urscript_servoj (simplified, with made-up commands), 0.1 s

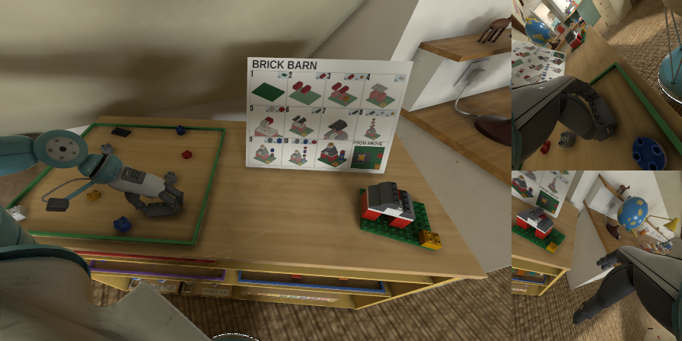R joints 19 82 27 138 78 -88 44, 455 -354 198, 0 0 -100, 100 0 0, 96, tips 15 -12 123, 21 106 124, 4 106 125. L joints 97 121 -104 135 110 -42 -57, 316 378 22, 0 0 -100, -60 80 0, 58, tips 15 -11 124, 24 -84 125, 6 -83 125. Torso joints 111. Base. Head 32 49. Camera 230 41 456, 56 35 -76, 53 -85 0
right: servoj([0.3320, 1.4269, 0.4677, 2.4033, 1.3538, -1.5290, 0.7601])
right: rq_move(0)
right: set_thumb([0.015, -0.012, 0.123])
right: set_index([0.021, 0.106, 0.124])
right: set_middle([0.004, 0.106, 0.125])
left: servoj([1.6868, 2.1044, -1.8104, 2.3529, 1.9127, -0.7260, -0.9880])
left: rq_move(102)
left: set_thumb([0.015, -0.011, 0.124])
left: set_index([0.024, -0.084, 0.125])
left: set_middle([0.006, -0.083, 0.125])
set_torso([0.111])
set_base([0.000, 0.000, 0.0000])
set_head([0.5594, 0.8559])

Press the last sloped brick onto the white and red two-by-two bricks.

right: servoj([0.3322, 1.4300, 0.4654, 2.4024, 1.3540, -1.5260, 0.7613])
left: servoj([1.6885, 2.1007, -1.7220, 2.3684, 1.9338, -0.7783, -0.9292])
left: rq_move(141)
left: set_thumb([0.017, -0.047, 0.116])
left: set_index([0.023, -0.064, 0.123])
left: set_middle([0.006, -0.064, 0.121])
